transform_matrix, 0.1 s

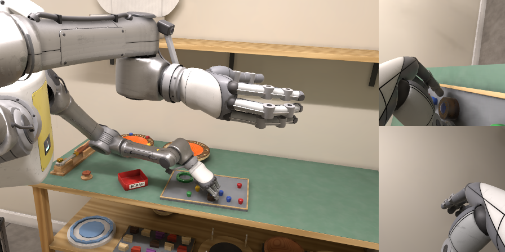R 552 -478 636, 100 -1 0, -1 -99 -13, 104, tips 9 -10 133, 25 112 135, 7 113 135, -11 113 131. L 695 141 34, 46 16 -87, -39 92 -3, 29, tips 14 -20 134, 16 -83 135, 7 -47 80, -11 -44 72. Base. Camera 285 -930 749, 26 90 -34, 96 -26 4
right matrix: 0.000 -0.014 1.000 0.552 -0.129 -0.992 -0.014 -0.478 0.992 -0.129 -0.002 0.636; gripper: 0.104; thumb: 0.009 -0.010 0.133; index: 0.025 0.112 0.135; middle: 0.007 0.113 0.135; ring: -0.011 0.113 0.131
left matrix: -0.797 -0.386 0.465 0.695 -0.351 0.922 0.162 0.141 -0.491 -0.034 -0.870 0.034; gripper: 0.029; thumb: 0.014 -0.020 0.134; index: 0.016 -0.083 0.135; middle: 0.007 -0.047 0.080; ring: -0.011 -0.044 0.072
base: 0.000 0.000 0.000

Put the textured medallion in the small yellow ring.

right matrix: -0.001 -0.014 1.000 0.552 -0.128 -0.992 -0.014 -0.478 0.992 -0.128 -0.001 0.636
left matrix: -0.797 -0.386 0.465 0.695 -0.351 0.922 0.163 0.141 -0.492 -0.034 -0.870 0.034; gripper: 0.022; thumb: 0.015 -0.025 0.134; index: 0.016 -0.078 0.135
